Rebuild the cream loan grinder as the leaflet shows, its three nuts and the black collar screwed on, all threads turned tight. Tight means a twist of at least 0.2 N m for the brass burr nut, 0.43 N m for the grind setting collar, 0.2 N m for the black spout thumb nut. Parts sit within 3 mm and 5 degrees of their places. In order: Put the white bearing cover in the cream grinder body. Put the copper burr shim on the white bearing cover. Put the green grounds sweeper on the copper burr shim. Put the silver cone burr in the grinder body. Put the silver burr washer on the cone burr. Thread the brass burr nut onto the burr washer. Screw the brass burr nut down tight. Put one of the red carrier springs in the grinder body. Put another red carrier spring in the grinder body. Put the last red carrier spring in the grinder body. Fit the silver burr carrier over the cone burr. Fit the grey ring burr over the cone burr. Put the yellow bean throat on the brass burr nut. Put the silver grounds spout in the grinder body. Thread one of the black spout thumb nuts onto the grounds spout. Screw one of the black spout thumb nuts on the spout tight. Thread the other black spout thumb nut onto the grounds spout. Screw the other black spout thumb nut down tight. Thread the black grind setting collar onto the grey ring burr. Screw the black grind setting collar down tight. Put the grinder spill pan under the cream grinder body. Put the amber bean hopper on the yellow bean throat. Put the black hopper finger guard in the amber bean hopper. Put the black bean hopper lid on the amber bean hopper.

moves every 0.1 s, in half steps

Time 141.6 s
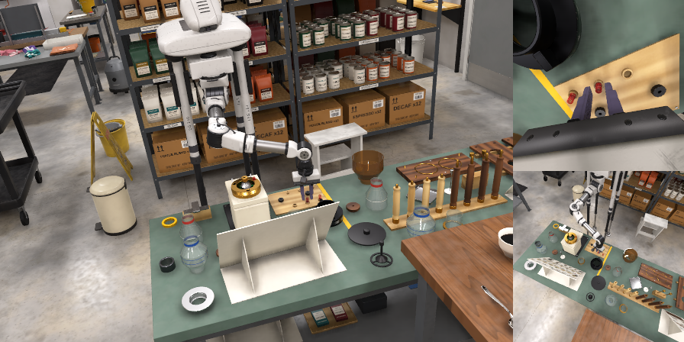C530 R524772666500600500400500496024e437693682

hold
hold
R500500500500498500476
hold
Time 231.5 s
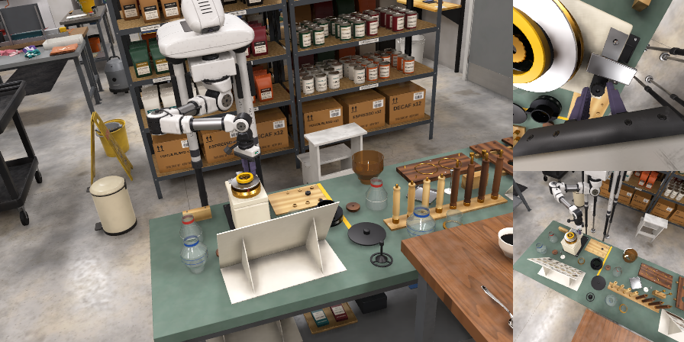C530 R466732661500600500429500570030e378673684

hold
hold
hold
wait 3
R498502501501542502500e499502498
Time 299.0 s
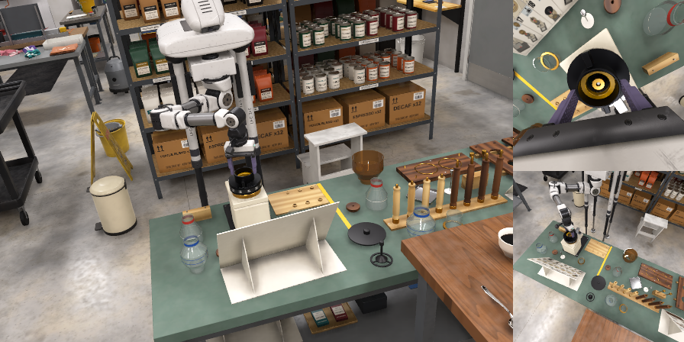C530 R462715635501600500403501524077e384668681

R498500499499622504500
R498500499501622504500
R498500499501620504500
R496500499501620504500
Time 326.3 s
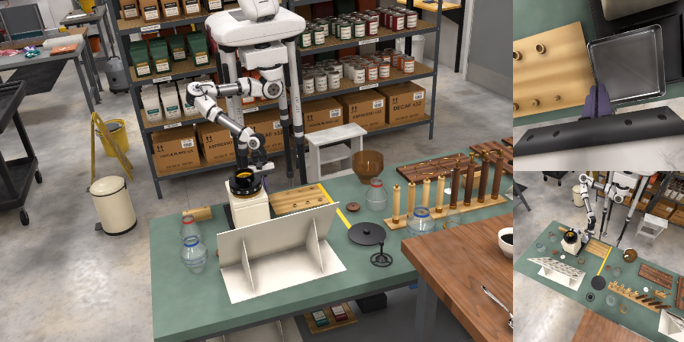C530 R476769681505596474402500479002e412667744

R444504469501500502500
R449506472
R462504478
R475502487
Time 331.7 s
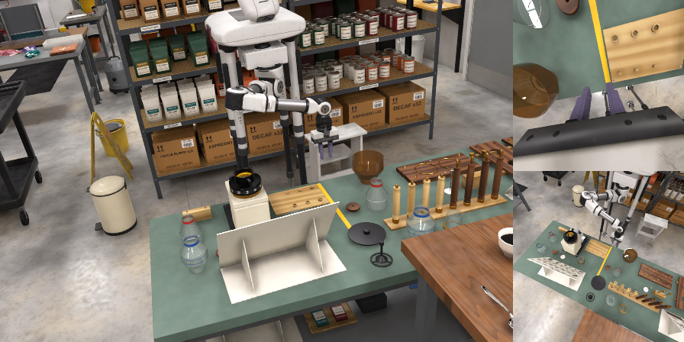C530 R552738694501600493403500478028e460661694

R598458520507500502500
R598458520507500502500
R593470517506500500500
R582490517504500501500
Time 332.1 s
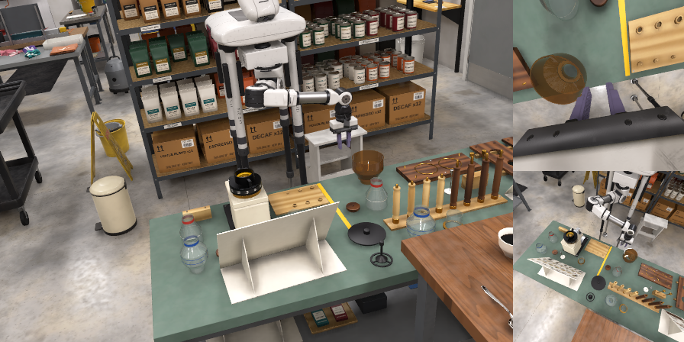C530 R573731698500600498402500478028e481659688

R558518512504500501500
R533550506
R513562502
R504552501
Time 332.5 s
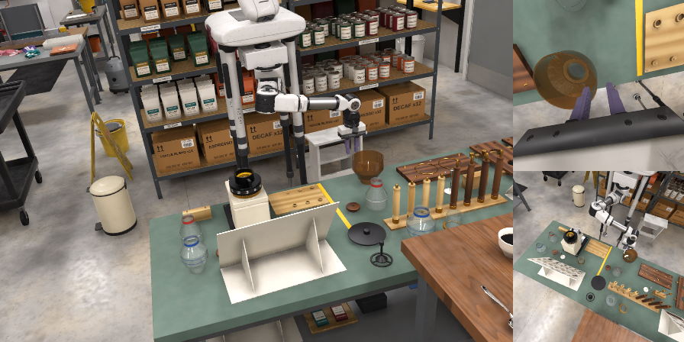C530 R579741700500600500402500478028e491664686

R500530500
R501512502
hold
R500500500
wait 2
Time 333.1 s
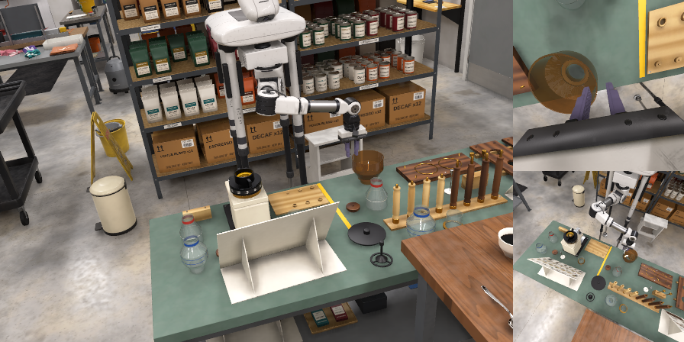C530 R579743700500600500402500478028e491666686

R501506498
R505512496
R509522495
R507528496
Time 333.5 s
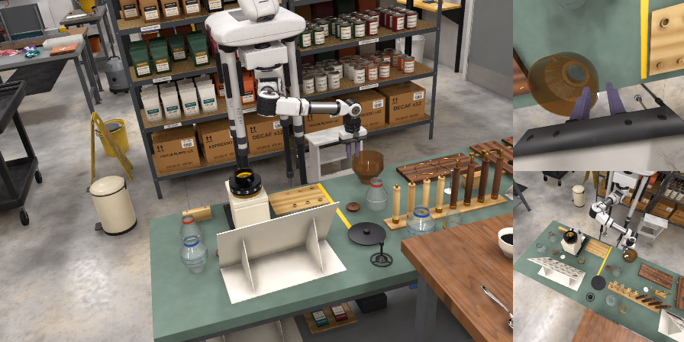C530 R580746699500600500402500478028e493668685

R503532497
R502532499
R502530501
R500528500
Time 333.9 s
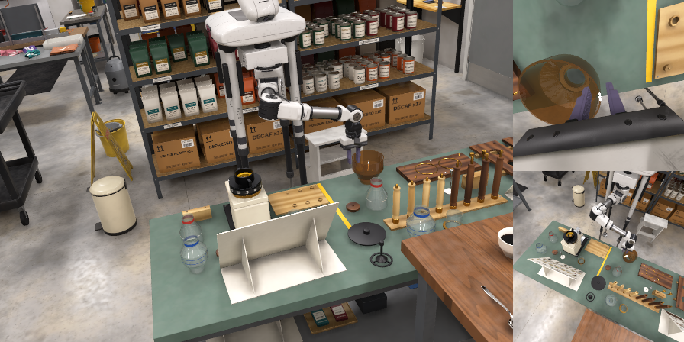C530 R581752699500600500402500478028e494671685

R500520500
R500514500
hold
hold
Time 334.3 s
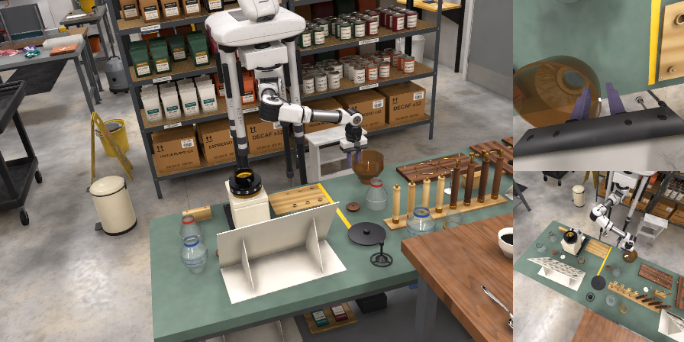C530 R581756699500600500402500478028e494673685

R500500500500500500472
hold
hold
hold
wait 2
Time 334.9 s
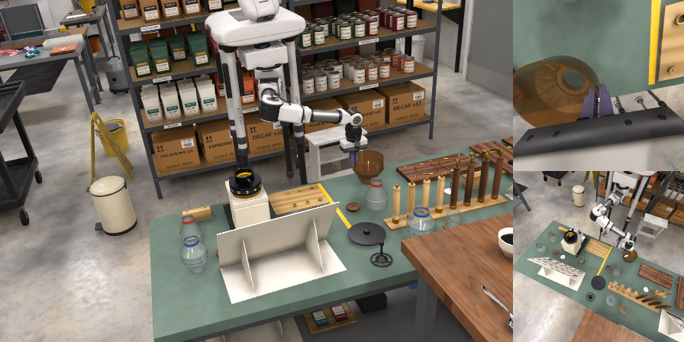C530 R581756699500600500402500478004e494673685

hold
hold
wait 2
R500488500
R498474499
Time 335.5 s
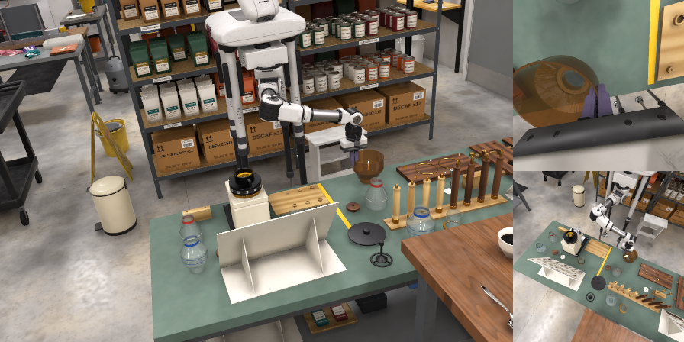C530 R581754699500600500402500478004e494673685

R490454495
R478440490500502500500
R454436481500506500500
R432442471499510498500
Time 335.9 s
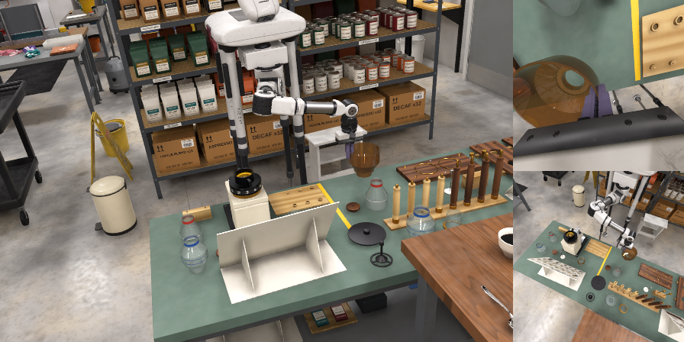C530 R574742696500600500402500481004e488666686

R415448463501512498500
R409450461502512499500
R409450461500512500500
R409452461500512500500
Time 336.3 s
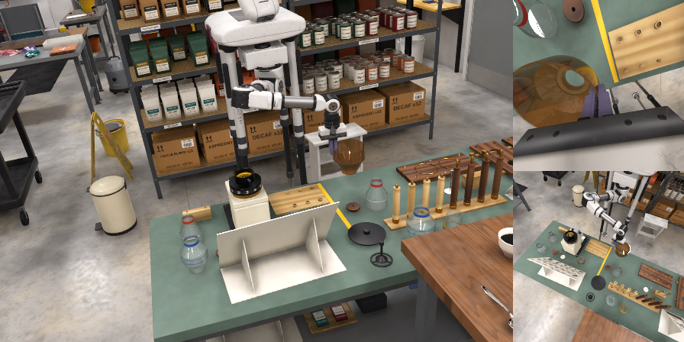C530 R555732688501600500401501489004e467659691

R406452460500512500500
R405452458500512500500
R406452460500512500500
R408452459501514502500
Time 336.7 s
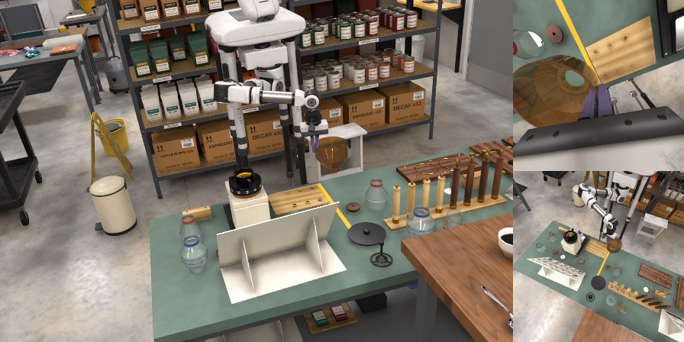C530 R534722679501600500400500498004e449655702

R408452459500514500500
R408452459500512500500
R406452460500512500500
R406452460500512500500
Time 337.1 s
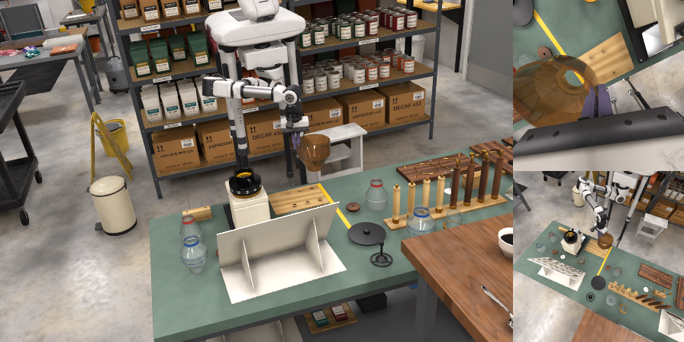C530 R515712670500600500400500507004e436652713

R406452460500512500500
R406452460500512500500
R408452459500512500500
R409452461500512500500
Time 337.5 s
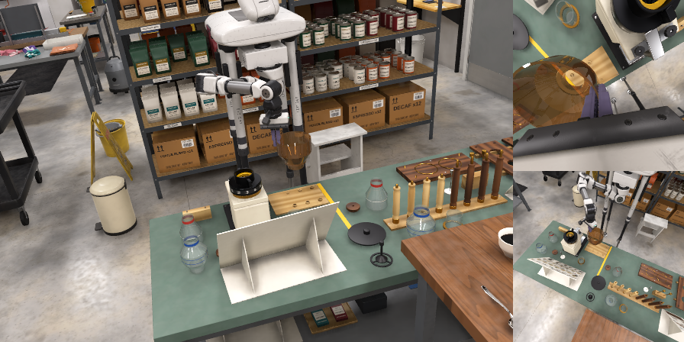C530 R495701662500600500401500516004e428650722

R407454462500512500500
R406454460498514501500
R406452460498514501500
R408452459500512500500
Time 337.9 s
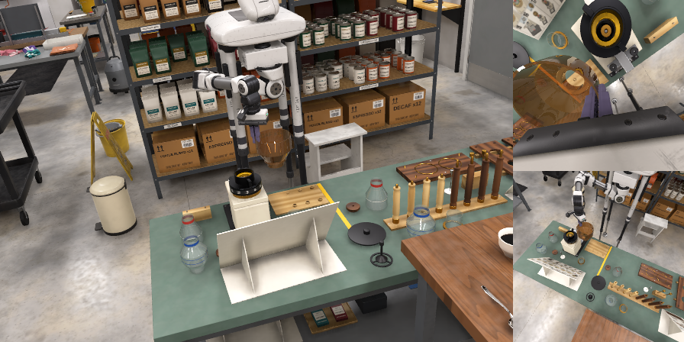C530 R475691654500600500403500525004e425648728

R405456458500512500500
R405458458500512500500
R406464460498512501500
R410474461498512501500
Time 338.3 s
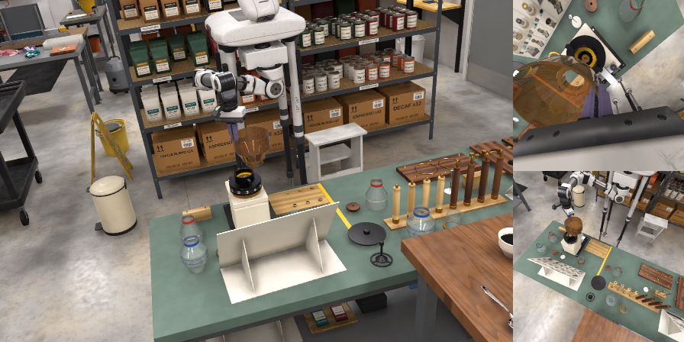C530 R455683645501600500406501533004e425647728

R427494468500510500500
R449512478501506502500
R473522487
R493520496498502501500
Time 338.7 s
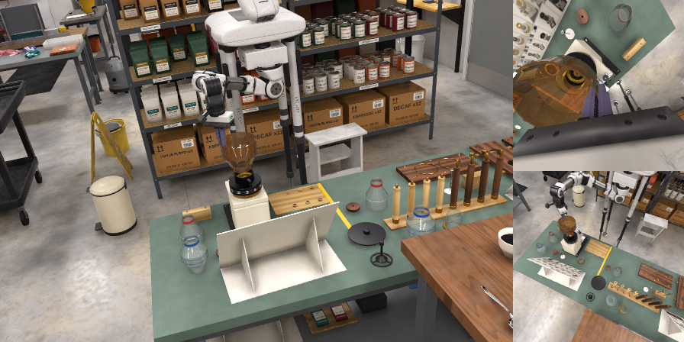C530 R445685641500600500407500537004e426648727

R500512500
hold
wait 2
R502500499
R504502499
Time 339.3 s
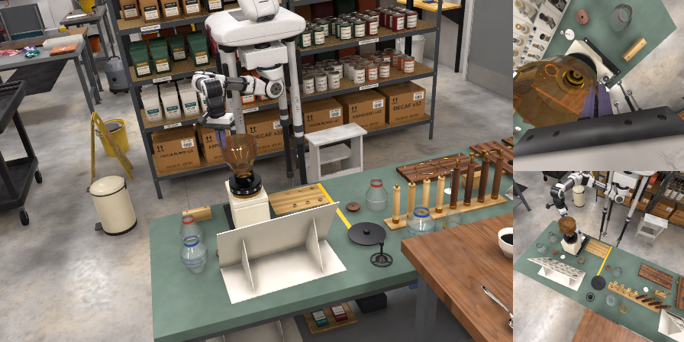C530 R446686641500600500407500538004e425649727

R506506498
R506510500
R504512501
R500514500499500498500
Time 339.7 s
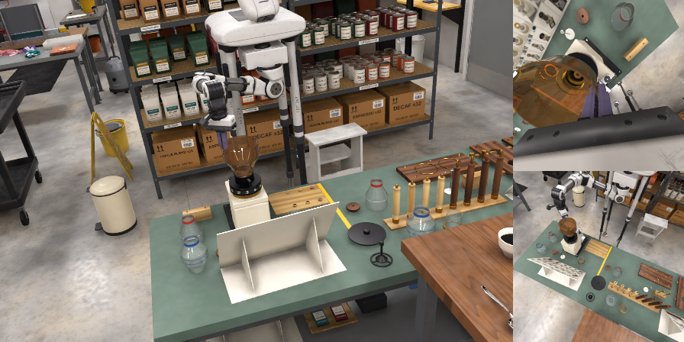C530 R447689641500600500407500538004e425650727

R498514501
R500516500
R502520499
R502516499
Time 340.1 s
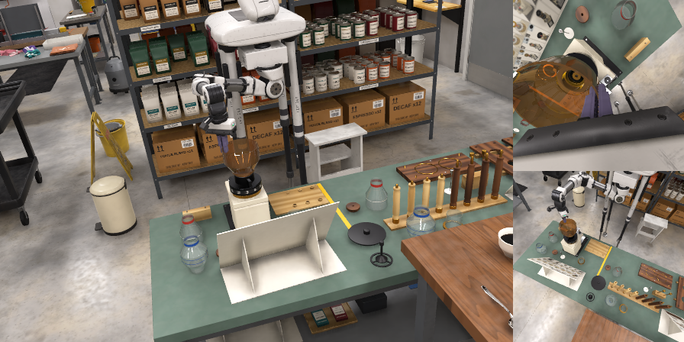C530 R447693641500600500407500537004e424652727

R500510500
R500508500
hold
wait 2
R499504498500500500516
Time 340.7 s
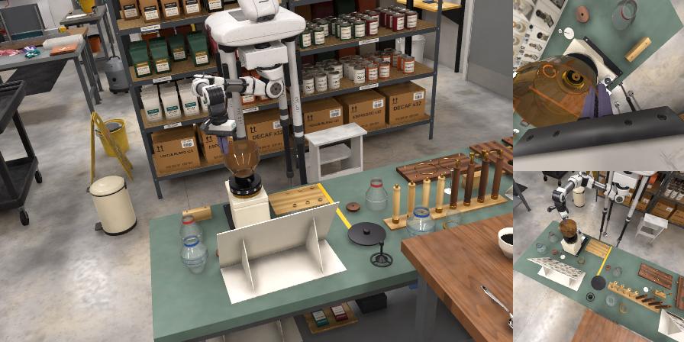C530 R446693641500600499407500537004e424652727

hold
hold
hold
hold
hold
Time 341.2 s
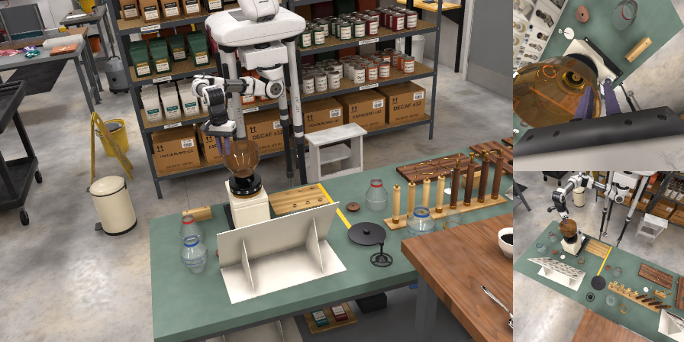C530 R446694641500600499407500537020e424653727

R500490500
R500476500
R502452499
R504426499
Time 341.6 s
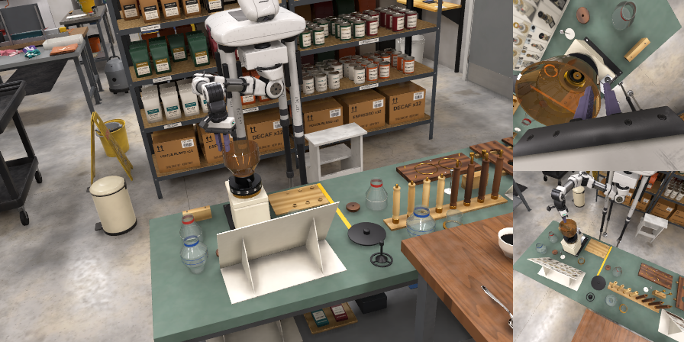C530 R447689641500600499407500538020e425650727

R516418491501496502510
R536434481497492503500
R561466467494488502500
R581496456490484503500e535490464
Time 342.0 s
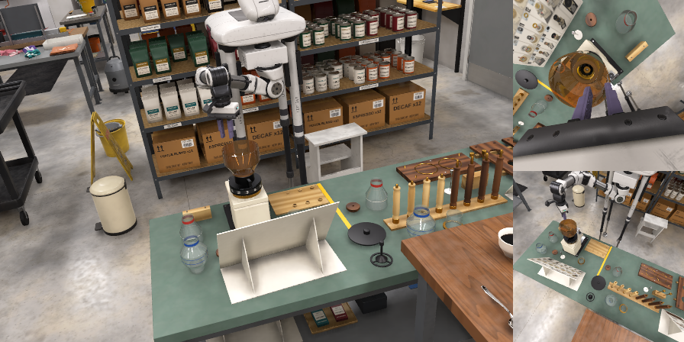C530 R454675637499600497405500533029e431644722

R594514450490482503500
R597522449489482504500
R597524447488482502500
R597526449488480502500
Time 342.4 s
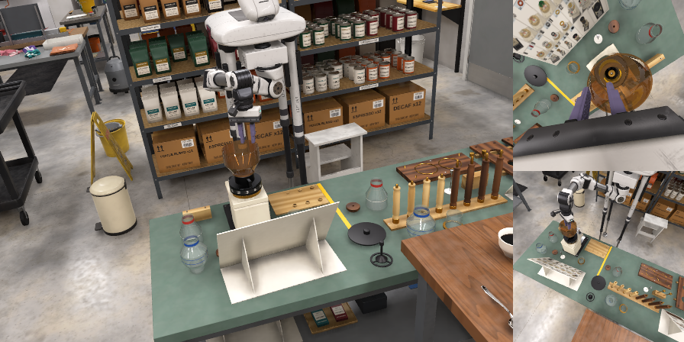C530 R474679626498599489402500520030e440645713

R597530449488480502500
R595536450490482501500
R594540450490482501500
R594544450487482500500
